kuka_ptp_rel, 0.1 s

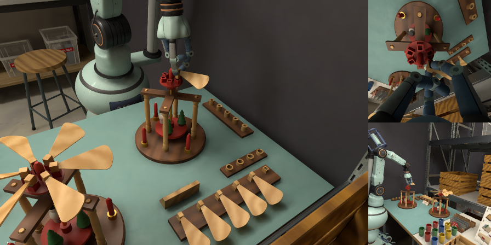R joints -10 -10 117 -4 53 -10, 368 56 1085, 18 1 -98, 91 37 17, 20, tips 0 29 102, 11 5 146, -12 4 147. Torso joints 236. Base. Camera 958 -308 1432, -65 44 -62, 53 85 4

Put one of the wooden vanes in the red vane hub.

PTP_REL {A1 0.06, A2 0.24, A3 0.04, A4 0.02, A5 -0.28, A6 -0.06}
GRIP(4.7)
